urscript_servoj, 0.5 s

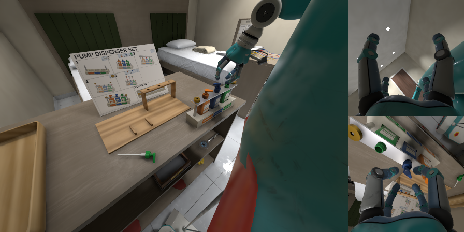R joints -43 74 24 114 77 -60 -61, 261 -573 976, 30 4 -95, 39 91 16, 44, tips 0 -29 123, 29 0 123, 0 29 123, -28 0 123. L joints 43 -10 4 118 -41 75 -114, 228 105 1460, -71 -41 57, -59 79 -17, 126, tips 0 73 123, 73 0 123, 0 -73 123, -73 0 123. Torso joints 577. Base. Head -52 41. Camera 128 -66 1179, 47 -59 -66, -78 -62 0
servoj([-0.7564, 1.2970, 0.4162, 1.9914, 1.3407, -1.0411, -1.0715]) # right
rq_move(165) # right
set_thumb([0.000, -0.029, 0.123]) # right
set_index([0.029, 0.000, 0.123]) # right
set_middle([0.000, 0.029, 0.123]) # right
set_ring([-0.028, 0.000, 0.123]) # right
servoj([0.7522, -0.1708, 0.0710, 2.0630, -0.7159, 1.3081, -1.9829]) # left
rq_move(0) # left
set_thumb([0.000, 0.073, 0.123]) # left
set_index([0.073, 0.000, 0.123]) # left
set_middle([0.000, -0.073, 0.123]) # left
set_ring([-0.073, 0.000, 0.123]) # left
set_torso([0.577])
set_base([0.000, 0.000, 0.0000])
set_head([-0.9019, 0.7219])

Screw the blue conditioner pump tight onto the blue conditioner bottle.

servoj([-0.5309, 1.5650, 0.1241, 1.9039, 1.4606, -1.1399, -1.8171]) # right
rq_move(164) # right
set_base([0.000, 0.000, 0.0004])
set_head([-0.8999, 0.7211])
